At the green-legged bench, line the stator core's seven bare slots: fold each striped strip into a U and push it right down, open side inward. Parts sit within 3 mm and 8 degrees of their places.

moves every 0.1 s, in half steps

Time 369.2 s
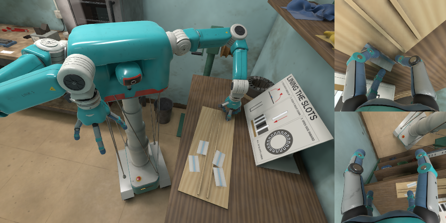C545 R451606329501600500595500531126t500427623i572500623m500572623r428500623e382575324 L598670420511598517406504535034t500523624i539500622m500476624r398500603e593582474

Lt500494500m500503501
Lt500493499m500503500
Lt500494499m500504500
Lm500504499
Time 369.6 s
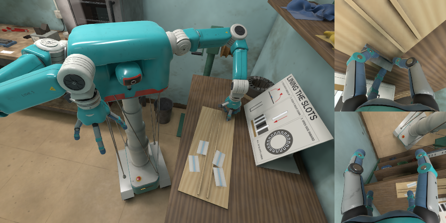C545 R451606329501600500595500531126t500427623i572500623m500572623r428500623e382575324 L598670420511598517406504535024t500516623i539500622m500479624r398500603e593582474

Lm500504500
Lm500505499
Li501500500m500505499
hold
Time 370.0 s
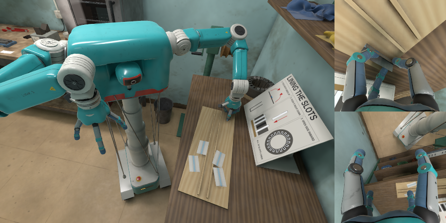C545 R451606329501600500595500531126t500427623i572500623m500572623r428500623e382575324 L598670420511598517406504535019t500515623i539500622m500483624r398500603e593582474

hold
hold
hold
hold
L501502506495500503500m500502499
